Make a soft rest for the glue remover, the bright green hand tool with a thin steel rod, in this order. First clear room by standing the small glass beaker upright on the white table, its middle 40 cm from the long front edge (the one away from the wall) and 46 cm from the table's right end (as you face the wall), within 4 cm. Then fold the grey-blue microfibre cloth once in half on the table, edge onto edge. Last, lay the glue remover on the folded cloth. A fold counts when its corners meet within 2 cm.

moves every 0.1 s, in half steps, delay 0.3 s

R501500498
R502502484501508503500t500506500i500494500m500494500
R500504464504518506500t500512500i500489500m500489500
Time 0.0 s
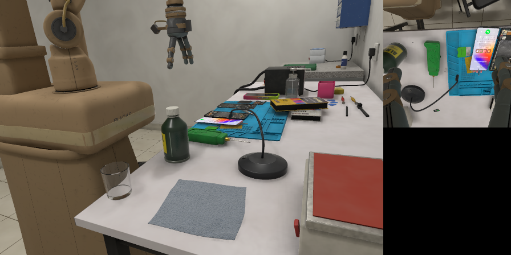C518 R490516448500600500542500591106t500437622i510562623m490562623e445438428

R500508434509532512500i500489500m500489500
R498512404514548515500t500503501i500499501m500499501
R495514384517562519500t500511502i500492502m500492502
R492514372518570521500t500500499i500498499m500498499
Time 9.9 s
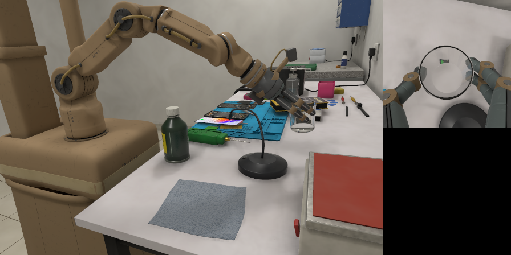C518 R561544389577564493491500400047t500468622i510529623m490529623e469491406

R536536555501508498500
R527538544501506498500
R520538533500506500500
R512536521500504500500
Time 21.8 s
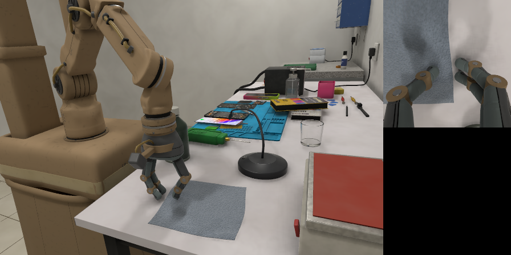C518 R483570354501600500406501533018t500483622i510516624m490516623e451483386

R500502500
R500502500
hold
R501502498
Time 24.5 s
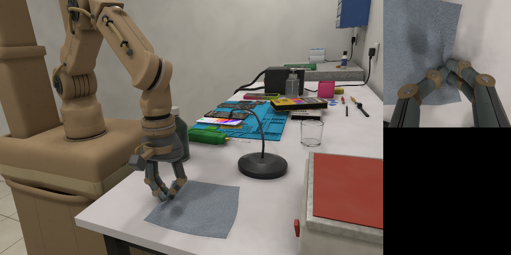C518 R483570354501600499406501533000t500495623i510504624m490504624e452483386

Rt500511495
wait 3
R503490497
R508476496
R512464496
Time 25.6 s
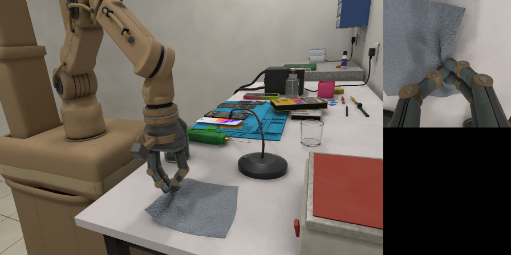C518 R485563353501600500406501534000t500495623i510504624m490503624e451482387

R530482487
R518490491
hold
hold
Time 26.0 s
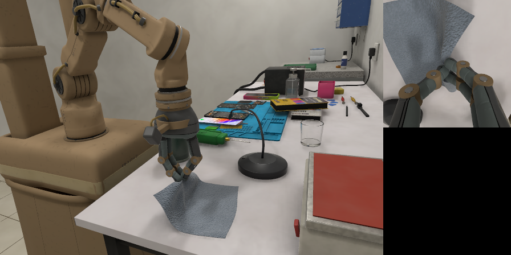C518 R492557351501600500406501534000t500495623i510504624m490503624e454485386

R500502500
hold
hold
hold
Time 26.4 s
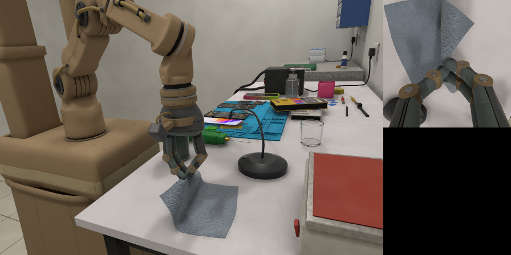C518 R493557351501600499406501534000t500495623i510504624m490503624e455486386

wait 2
R513506494
R527514488
R533520486
R533520486
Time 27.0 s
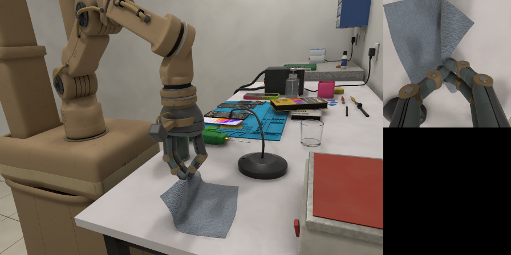C518 R493557351501600499406501534000t500495623i510504624m490503624e456487385

R529524489
R525528490
R520528490
R518526491499498497500
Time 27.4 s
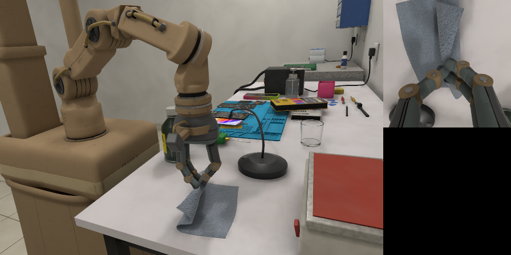C518 R500561348501600500406501534000t500495623i510504624m490503624e461497383

R511514493
R503504497499500497500
hold
hold
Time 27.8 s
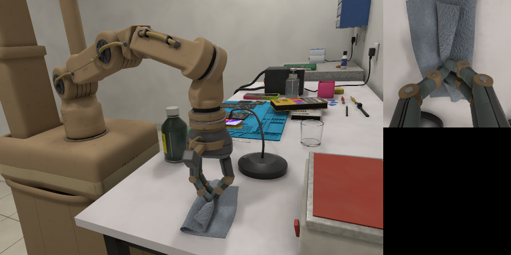C518 R505567347502600499406502533000t500495623i510504624m490503624e463505381

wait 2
Rm500492496
Rt500504497i500498497m500498497
Rt500492499i500509499m500509499
Rt500484499i500516499m500516499
Rt500483500i500517500m500517500
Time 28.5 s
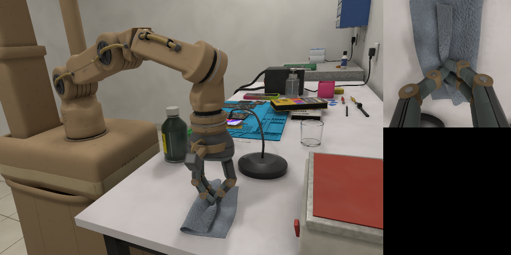C518 R505567347502600499406503534000t500495623i510504624m490503624e463504381

Ri500512500
Rt500495500m500506500
Ri500502500
hold
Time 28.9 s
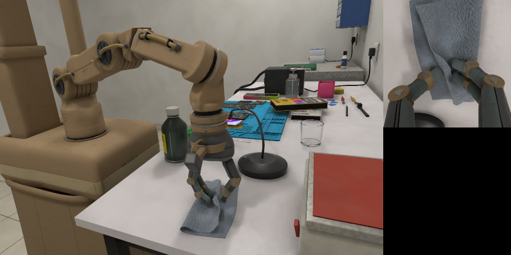C518 R505567347502600499406503534022t500481622i510517623m490517623e463504381

hold
R501500498
R511500493498500495500
R522500491498500489500
R527500488496500486500
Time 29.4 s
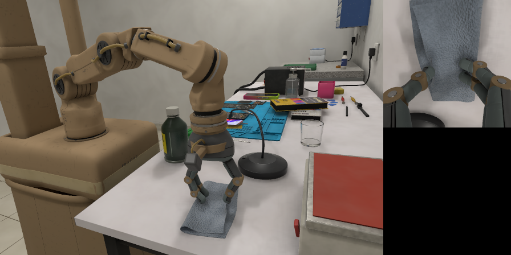C518 R505567346502600499406503534028t500478622i510521623m490521623e463504381

R527498488495500485500
R525492490495500485500
R520482492496500488500
R503466497499500496500
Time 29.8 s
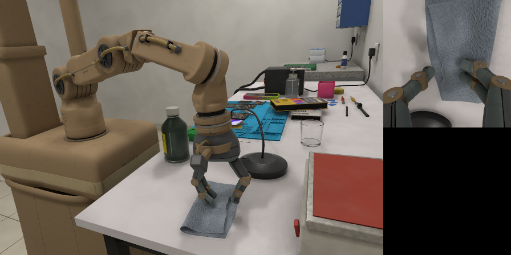C518 R510567345510599496406511533028t500478622i510521623m490521623e464505381

R486452504501500503500
R478448507502500507500
R478454507504500508500
R486472504
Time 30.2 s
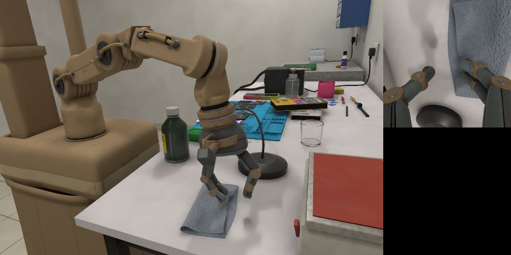C518 R512562344516599494407517533028t500478622i510521623m490521623e462501382

hold
hold
hold
hold
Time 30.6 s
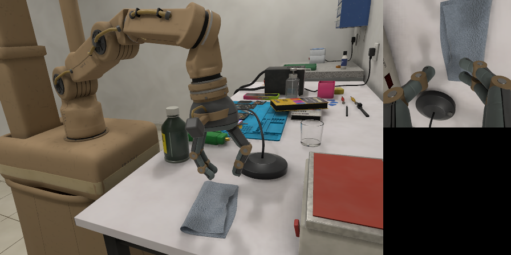C518 R509554345513599496407513533028t500478622i510521623m490521623e461498382

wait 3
R502492513t500494500i500506500m500506500
R503484529500498500500t500489500i500512500m500512500
R504482542499492502500t500484500i500516500m500517500
R506484555499484504500t500486500i500515500m500515500
R509486575496470505500
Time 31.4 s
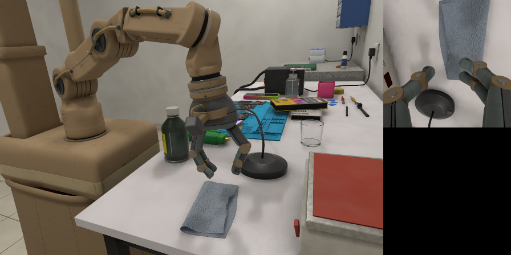C518 R509553347512599496407513533033t500476622i510523623m490523623e461495384

R512488593494458504500
R512486604494448504500t500498500i500502500
R510486610494442506500
R509488612492438506500
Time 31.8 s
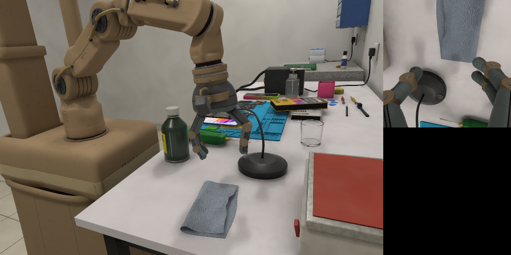C518 R511549362511599495402511516064t500461622i510539623m490539623e460485394

R507492613490436503500
R502494613490434503500
R496498613491436501500
R485506609492438499500
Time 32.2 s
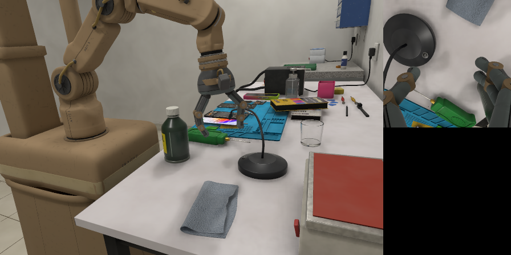C518 R513546386510599492405507471066t500460622i510540623m490540623e458477407

R476514604492444499500
R471522587494454498500
R472528568498464499500
R480530544500478500500
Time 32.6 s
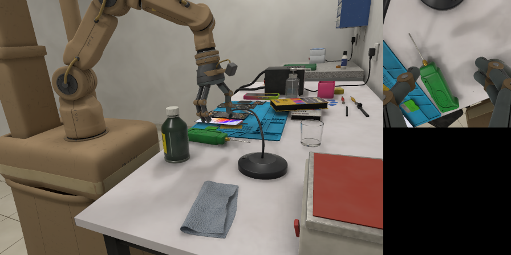C518 R511547411514598488429502430066t500460622i510540623m490540623e453473418

R490530522500488500500
R495518507500494500500
R500506500
hold
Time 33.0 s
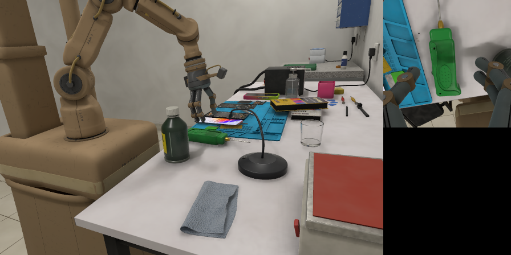C518 R506553425518598489447500415066t500460622i510540623m490540623e451472422

hold
R500516500t500503500i500498500m500497500
R502534501m500498500
R506546500t500511500i500492500m500492500
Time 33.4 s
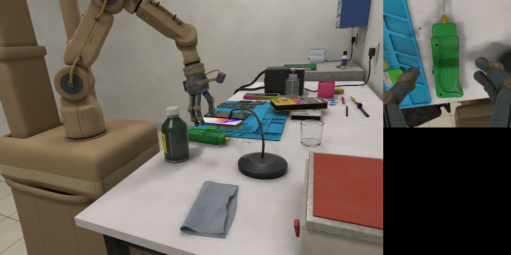C518 R506555425518598489448500414066t500460622i510540623m490540623e451472423

R506548500t500499500i500499500m500499500
R505544498t500508499i500493499m500492499
R504534495t500497500i500501500m500501500
R501518496
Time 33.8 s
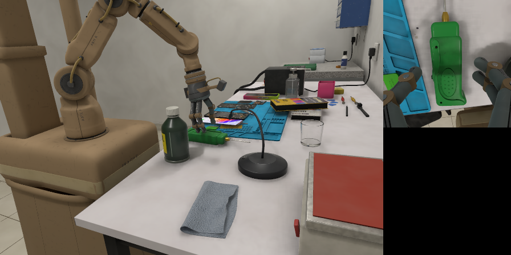C518 R507563426518598489448500414056t500465622i510536623m490536623e456475424

hold
Ri500501500
hold
Rt500503500i500497500m500497500
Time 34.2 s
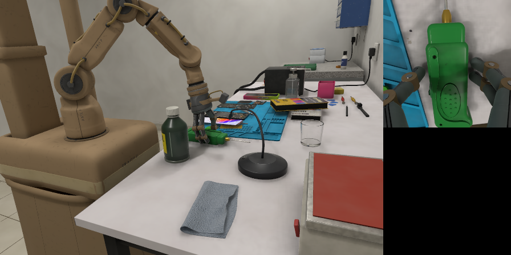C518 R508569426518598489448500414056t500464622i510535623m490535623e458477424

Rt500509500i500492500m500491500
Rt500512500i500488500m500488500
Rt500512500i500488500m500488500
Rt500512500i500488500m500488500
Rt500504499i500498499m500498499
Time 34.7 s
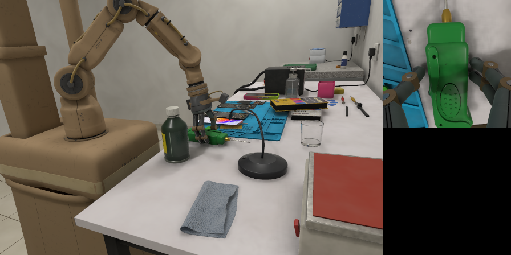C518 R508569426518598489448500414045t500470622i510530623m490529623e458477424

Rt500512496i500493498m500493498
Rt500519493i500487496m500487496
Rt500520493i500485496m500485496
Rt500521493i500483495m500483495
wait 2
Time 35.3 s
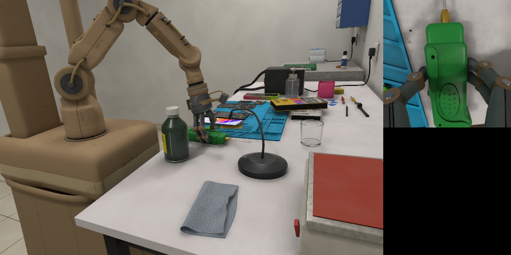C518 R508569426518598489448500414038t500474622i510527623m490527623e458477424

R499482497
R496464494
R491452490500508500500
R489442483500518500500
R490430469500530500500
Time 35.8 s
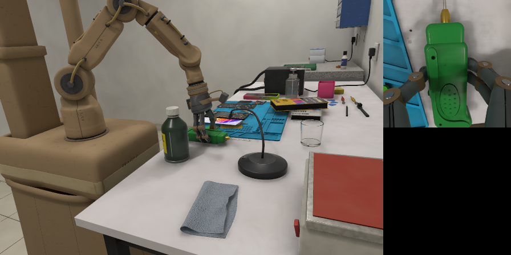C518 R507566425518598489448500414038t500474622i510526623m490526623e456476423

R493426453500542500500
R512440436500548500500
R527460423499552502500
R533480414499554502500
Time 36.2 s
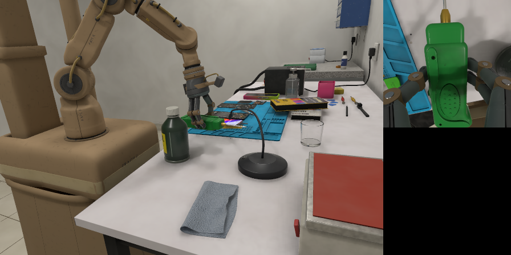C518 R505552420516598486434500425038t500474622i510526623m490526623e449470420

R528498410500556500500
R520510407498556499500
R512516405498554499500
R504520404498554499500
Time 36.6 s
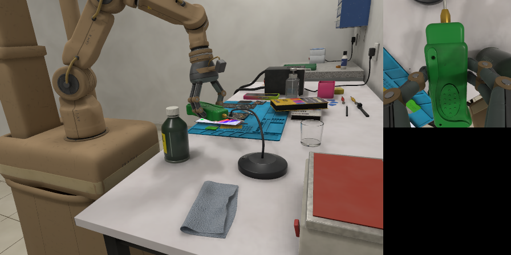C518 R510545403509598482410500456038t500474622i510526623m490526623e455474415

R497524399498556499500
R491528393498554499500
R486530389498548499500
R481530387498534499500
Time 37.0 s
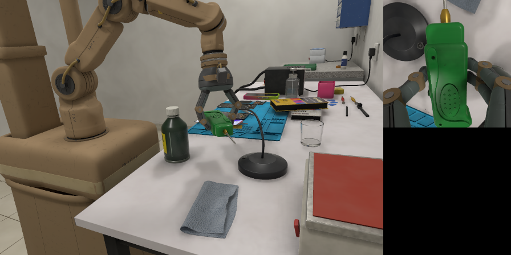C518 R512548383500598480400500497038t500474622i510526623m490526623e462482405

R475530391498518499500
R476530405
R479530421
R484530443
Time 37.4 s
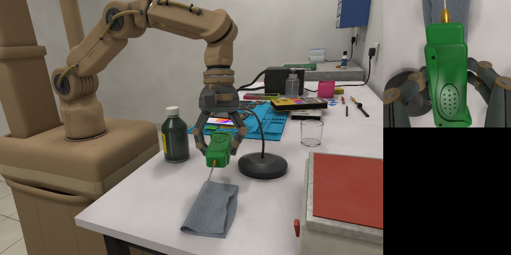C518 R508555359494598481404500527038t500474622i510526623m490526623e465492393

R491528465
R495516483499500502500
hold
hold
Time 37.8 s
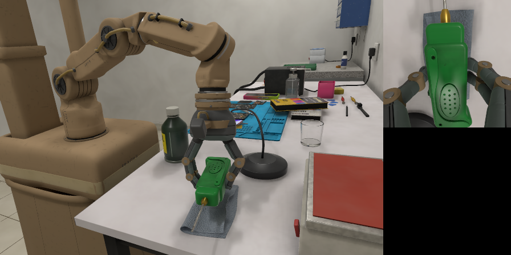C518 R504561344494598480404500529038t500474622i510526623m490526623e464499385

hold
R501512498
R501524498
R499528497
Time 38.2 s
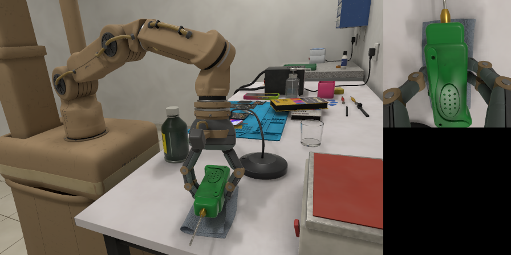C518 R504563343493598480404499529038t500474622i510526623m490526623e465500385

R498524499
R500514500
R500504500
hold
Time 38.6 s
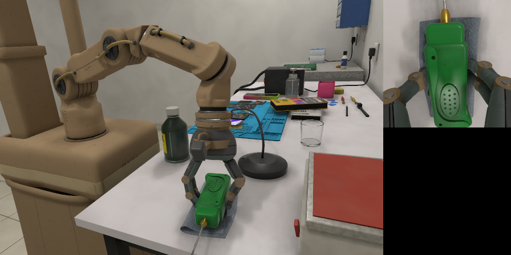C518 R504568343493598480404499529038t500474622i510526623m490526623e465502385

hold
R501500498
hold
hold
hold
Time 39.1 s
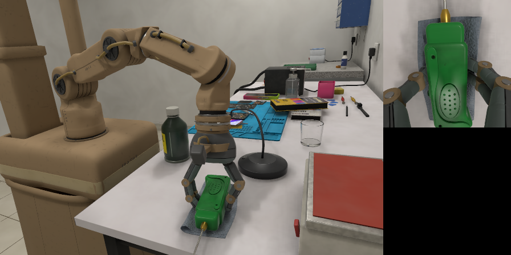C518 R504568343494598480404500529038t500474622i510526623m490526623e465502385

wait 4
Rt500519494i500484496m500484496
Rt500509498i500492499m500492499
Rt500499500i500500501m500500501
Ri500501500m500501500
Rt500499500i500501500m500501500
Rt500498500i500502499m500502499
Rt500497500i500503500m500503500
Rt500490500i500509500m500509500
Rt500490500m500509500
hold
hold
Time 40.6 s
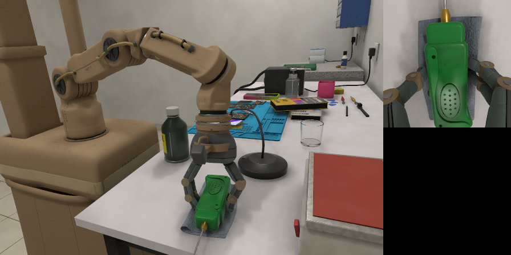C518 R504568343494598480404499529045t500470622i510530623m490530623e465503385

Rt500499500m500503500
hold
Rm500502500
R498498499
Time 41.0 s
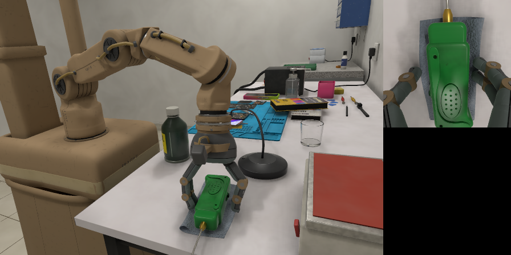C518 R504568343494598480404499529062t500461622i510537624m490538623e465503385

R500488500
R499474502
R499460504m500499500
R497448508m500499500
R492440516
R483436524
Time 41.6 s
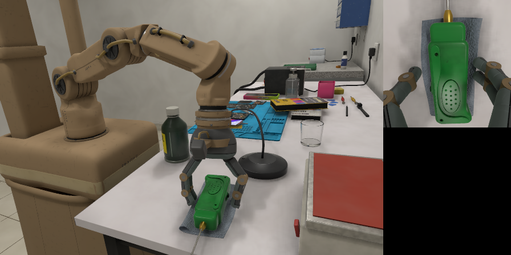C518 R504564343494598480404500529062t500461622i510537624m490539623e465500385

R476436532
R473440535
R475450529
R480464521
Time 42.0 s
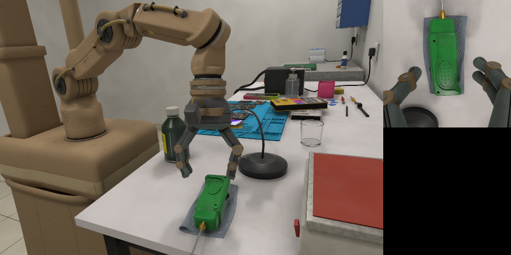C518 R501551348494598480404500529062t500461622i510537623m490538623e460488390

R490480511
R497494503
hold
hold
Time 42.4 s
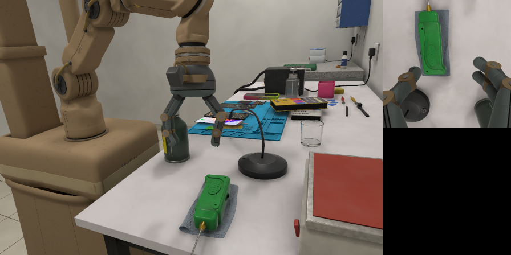C518 R497541354494598480404500529062t500461622i510537623m490538623e456481394

hold
hold
hold
hold
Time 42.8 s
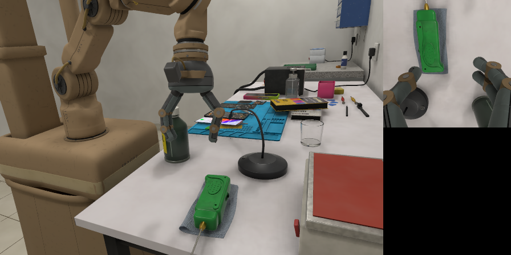C518 R497541354494598480404500529062t500461622i510537623m490538623e456481394

hold
hold
hold
hold
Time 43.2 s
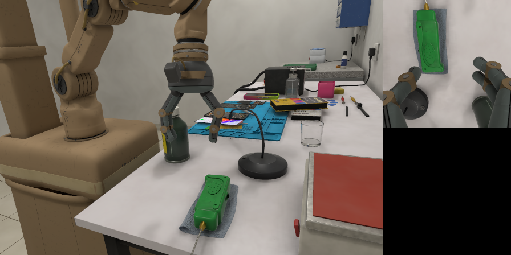C518 R497541354494598480404500529062t500461622i510537623m490538623e456481394

done
